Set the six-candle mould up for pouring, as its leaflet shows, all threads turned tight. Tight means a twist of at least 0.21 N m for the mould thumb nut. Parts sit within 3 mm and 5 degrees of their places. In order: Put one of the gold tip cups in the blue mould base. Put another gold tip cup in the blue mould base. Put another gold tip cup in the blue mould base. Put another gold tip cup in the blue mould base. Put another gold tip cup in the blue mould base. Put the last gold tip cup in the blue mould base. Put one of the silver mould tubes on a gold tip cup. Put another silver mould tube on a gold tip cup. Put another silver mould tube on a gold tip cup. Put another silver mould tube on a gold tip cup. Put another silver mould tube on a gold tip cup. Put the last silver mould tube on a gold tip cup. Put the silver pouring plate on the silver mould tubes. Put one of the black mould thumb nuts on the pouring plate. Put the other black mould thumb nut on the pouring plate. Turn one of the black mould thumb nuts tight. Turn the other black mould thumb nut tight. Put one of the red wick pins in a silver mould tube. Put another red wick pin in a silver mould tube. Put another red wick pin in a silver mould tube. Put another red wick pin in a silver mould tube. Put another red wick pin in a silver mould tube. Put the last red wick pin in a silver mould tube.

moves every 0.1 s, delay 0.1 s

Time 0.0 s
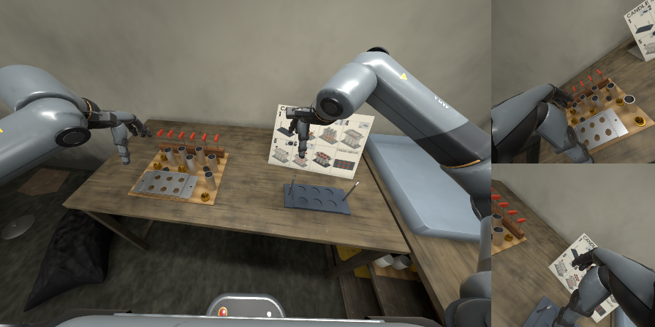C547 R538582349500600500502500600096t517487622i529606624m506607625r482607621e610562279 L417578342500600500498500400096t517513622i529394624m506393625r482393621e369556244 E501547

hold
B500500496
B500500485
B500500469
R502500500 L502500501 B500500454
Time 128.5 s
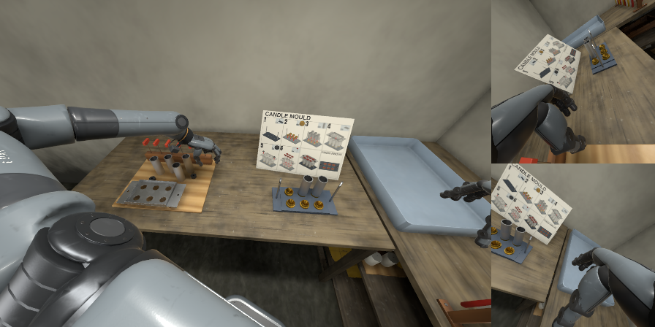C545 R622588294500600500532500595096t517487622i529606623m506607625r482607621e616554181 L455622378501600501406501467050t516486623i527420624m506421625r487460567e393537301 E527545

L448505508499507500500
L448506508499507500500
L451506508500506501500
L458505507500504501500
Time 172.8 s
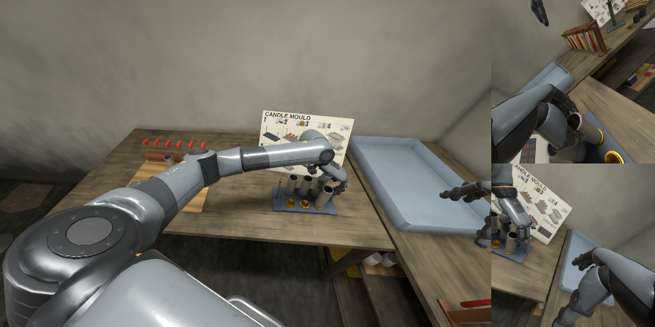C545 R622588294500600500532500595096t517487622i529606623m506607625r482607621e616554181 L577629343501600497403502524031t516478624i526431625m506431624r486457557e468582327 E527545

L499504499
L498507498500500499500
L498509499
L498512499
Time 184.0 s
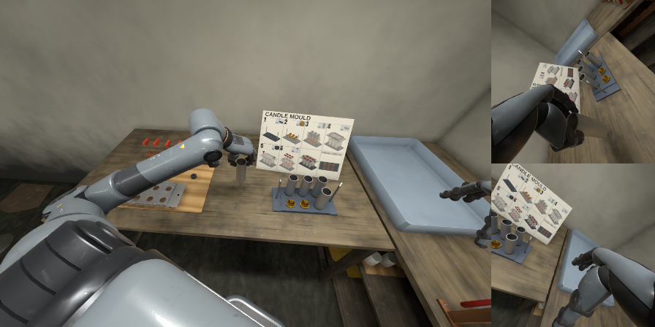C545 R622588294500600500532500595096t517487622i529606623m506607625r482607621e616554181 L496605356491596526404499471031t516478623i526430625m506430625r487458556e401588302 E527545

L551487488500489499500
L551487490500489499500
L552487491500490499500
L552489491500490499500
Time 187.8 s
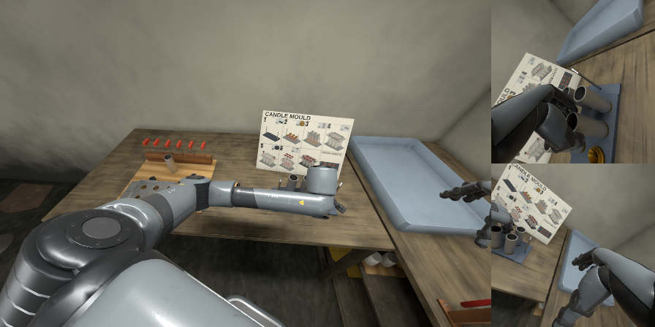C545 R622588294500600500532500595096t517487622i529606623m506607625r482607621e616554181 L561632344483597519430502429042t516483624i526424625m506425625r486458557e461598318 E527545

L500500500t501502500r500501505
Lr500501505
Lr500501504
Lr500501503
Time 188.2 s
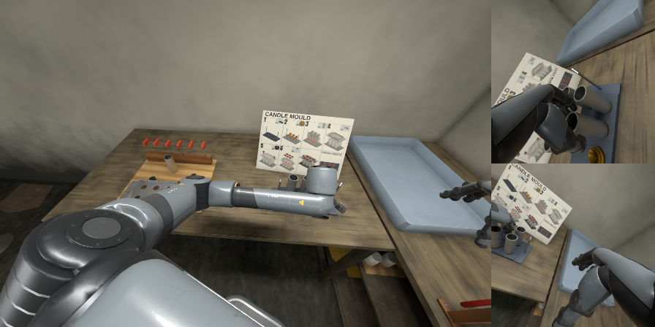C545 R622588294500600500532500595096t517487622i529606623m506607625r482607621e616554181 L561632344483597519430502429049t517486624i527420625m506420625r487459564e461598318 E527545

hold
L500498500r500500501
L499489500r500500501
L497479500
L484473505
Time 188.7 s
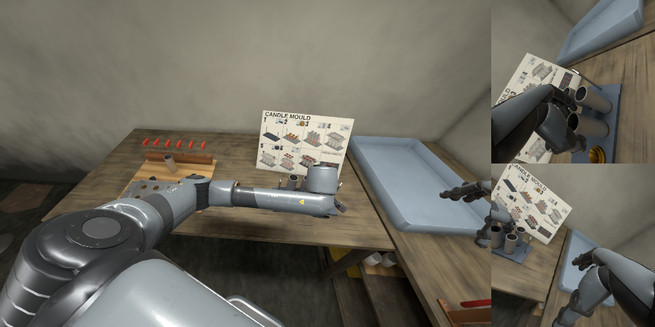C545 R622588294500600500532500595096t517487622i529606623m506607625r482607621e616554181 L561630344483597519430502429049t517486624i527420625m506420625r487460566e461598318 E527545

L468473510500501500500
L455482513500502500500
L449491515500502500500
L447496516500503501500
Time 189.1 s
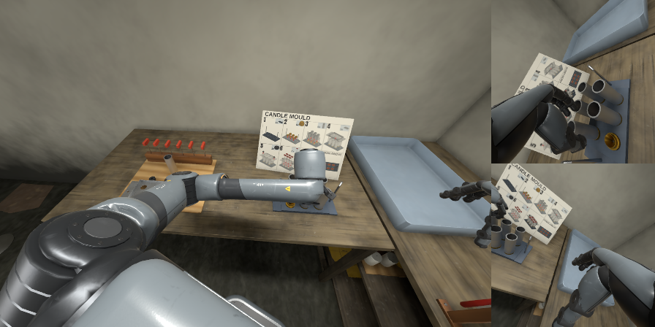C545 R622588294500600500532500595096t517487622i529606623m506607625r482607621e616554181 L548620348484597519429502430049t517486624i527420625m506420625r487460567e450596321 E527545

L447497516500503501500
L448498516500503501500e447487490
L448498516500503501500e447483488
L448498515500503501500
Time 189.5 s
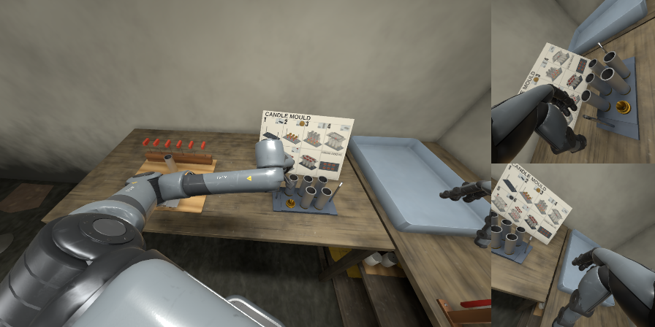C545 R622588294500600500532500595096t517487622i529606623m506607625r482607621e616554181 L525618355485597520425502433049t517486624i527420625m506420625r487460567e427593317 E527545

L447498515500504501500
L447498516500504501500
L446499516500503501500
L447499516500504501500
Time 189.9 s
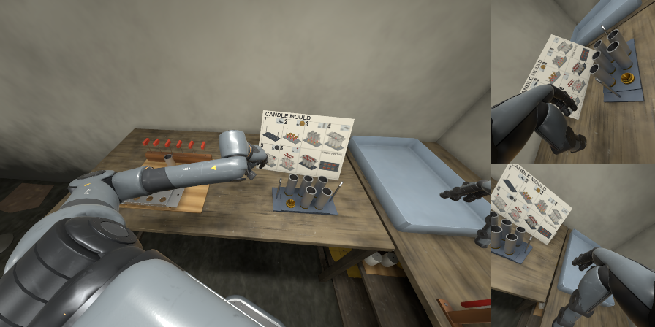C545 R622588294500600500532500595096t517487622i529606623m506607625r482607621e616554181 L502617362485597521422502438049t517486624i527420625m506420625r487460567e405583309 E527545

L447499516500504501500
L447498516500504501500
L447498516500504501500
L448498516500504501500
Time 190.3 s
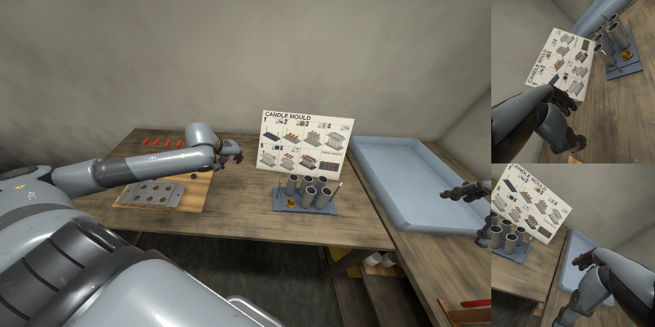C545 R622588294500600500532500595096t517487622i529606623m506607625r482607621e616554181 L478616369486596523418501443049t517486624i527420625m506420625r487460567e389567297 E527545

L448498517500503501500e488486478
L447498517500503501500
L446498517500503501500
L446498517500503501500
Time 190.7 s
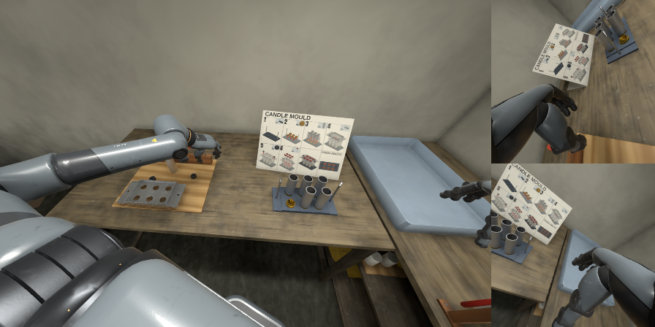C545 R622588294500600500532500595096t517487622i529606623m506607625r482607621e616554181 L455615377487596524415501448049t517486624i527420625m506420625r487460567e382559287 E527545

L447498516500503501500
L447499517500503502500
L448500517500503502500
L448505518500503501500
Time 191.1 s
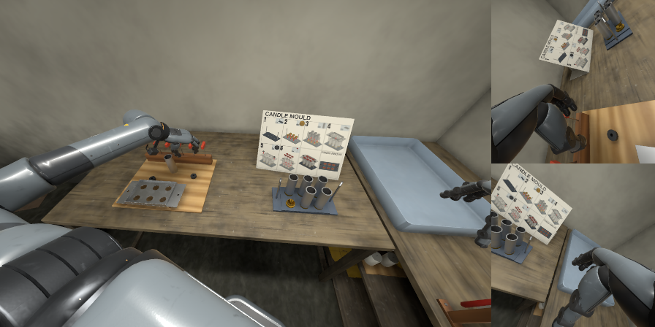C544 R622588294500600500532500595096t517487622i529606623m506607625r482607621e616554181 L432614384488596525412501452049t517486624i527420625m506420625r487460567e381562281 E527545

L450511518500503501500
L457520518
L468526516500501501500e507507515
L480526512500501501500
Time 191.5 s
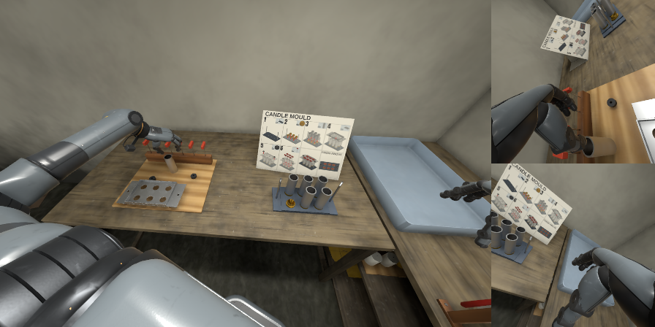C545 R622588294500600500532500595096t517487622i529606623m506607625r482607621e616554181 L411619392488596525410501456049t517486624i527420625m506420625r487460567e383567284 E527545

L491520507
L498511503
hold
hold
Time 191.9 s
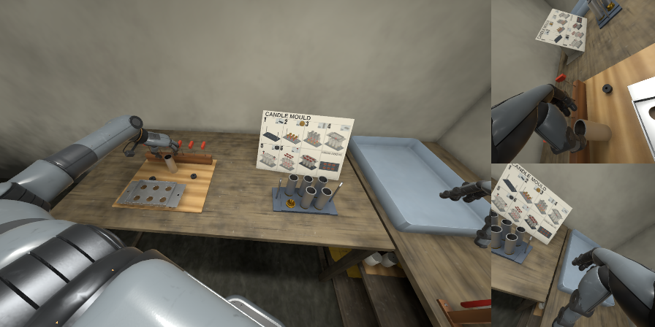C545 R622588294500600500532500595096t517487622i529606623m506607625r482607621e616554181 L405628395488596525410500457049t517486624i527420625m506420625r487460567e385570288 E527545

hold
hold
L497508502
L495515503
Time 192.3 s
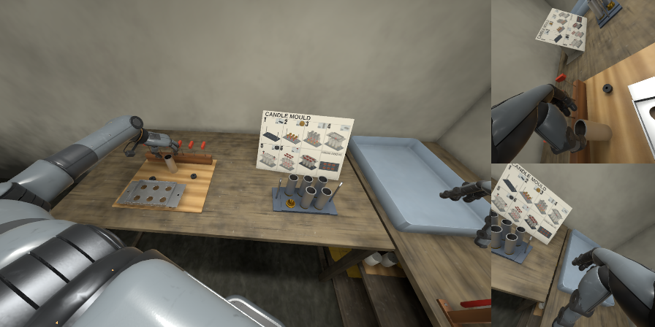C545 R622588294500600500532500595096t517487622i529606623m506607625r482607621e616554181 L405628396488596525410500457049t517486624i527420625m506420625r487460567e385570288 E527545

L496515503
L498511503
L499506502
L500502500
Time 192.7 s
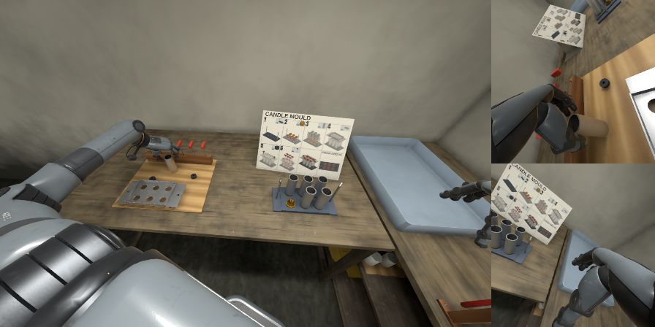C545 R622588294500600500532500595096t517487622i529606623m506607625r482607621e616554181 L404634397488596525410500457049t517486624i527420625m506420625r487460567e387574290 E527545

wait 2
Lt500497500i500503500m500503500
Lt500495500i500505500m500505500
Lm500505500
Lt500495500i499506500m500505500
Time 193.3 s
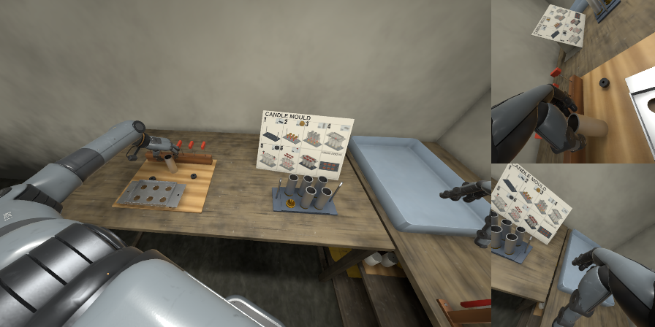C545 R622588294500600500532500595096t517487622i529606623m506607625r482607621e616554181 L404635397488596525410500457045t517484624i526423625m506423625r487460567e387574290 E527545

Lt500496500i499506500m500506500
Lt500496500i499506500m500505500
Lt500499500i499506500m500506500
Lt500497499i500502499m500502499
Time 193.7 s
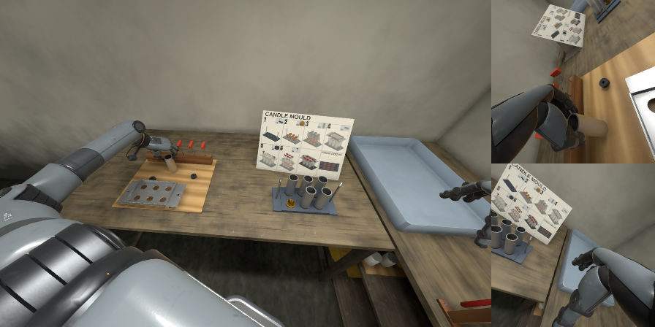C545 R622588294500600500532500595096t517487622i529606623m506607625r482607621e616554181 L404635397488596525410500457035t517480624i526429625m506429625r487460567e387574290 E527545

Lt501489498i500504499m500504498r500500498
Lt501481496i500506498m500506497r500500497
L500499500t501480495i499508498m500508497
L501494498i499510498m500509498r500500497
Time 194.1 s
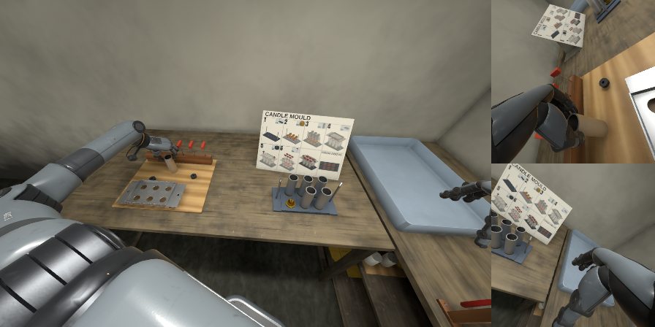C545 R622588294500600500532500595096t517487622i529606623m506607625r482607621e616554181 L404635397488596525410500457032t517479623i526430625m506430624r487460565e387574290 E527545

L503487497t502482496m500509497r500500497
L509480494m500510497
L517474493r500500497
L530474492499499500500e494483495
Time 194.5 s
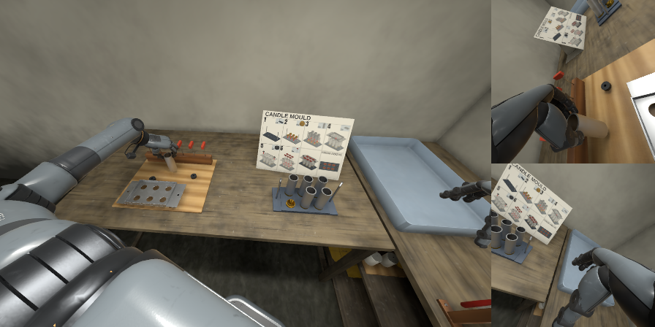C545 R622588294500600500532500595096t517487622i529606623m506607625r482607621e616554181 L406630395488596525410500457031t516478623i526430625m506430625r487460562e385571288 E527545

L542476493499498500500e495481496
L549480494500498500500m500509497r500499497e498483502
L552483494500498499500e500484505
L551485494500498499500
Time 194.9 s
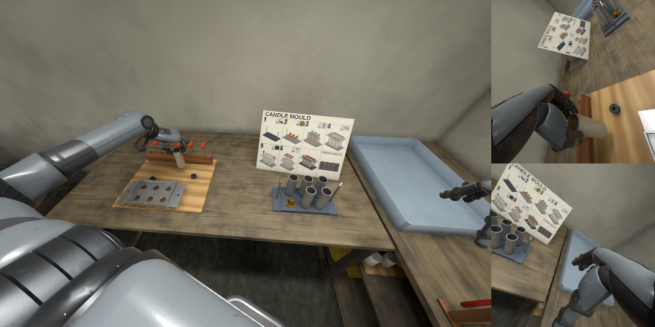C545 R622588294500600500532500595096t517487622i529606623m506607625r482607621e616554181 L422619393487596524411499455031t517478623i526431625m506431625r487459559e383564287 E527545

L551485494500497499500
L551485494500497499500r500499499
L552485493500497500500
L551485492500497500500
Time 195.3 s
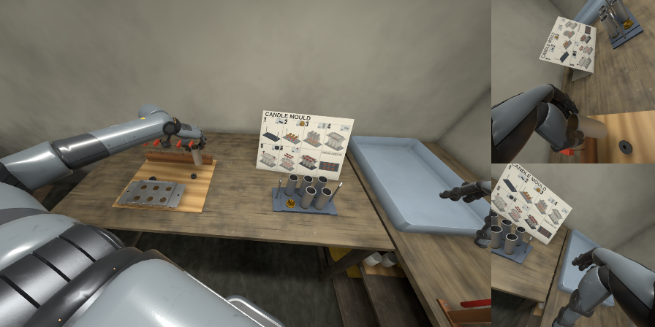C545 R622588294500600500532500595096t517487622i529606623m506607625r482607621e616554181 L445613390486596524413499451031t517478623i526431625m506431625r487458557e385557292 E527545

L550484491500497499500
L550484489501497499500
L550484487501496499500
L549484485500496499500
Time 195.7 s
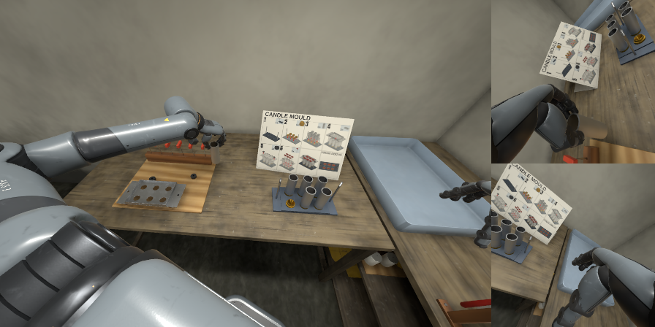C545 R622588294500600500532500595096t517487622i529606623m506607625r482607621e616554181 L467606386485596523415499447031t517478623i526431625m506431625r486458556e390556300 E527545

L549484484500497499500
L549484482500497499500
L547484480500497500500
L546484478500496500500
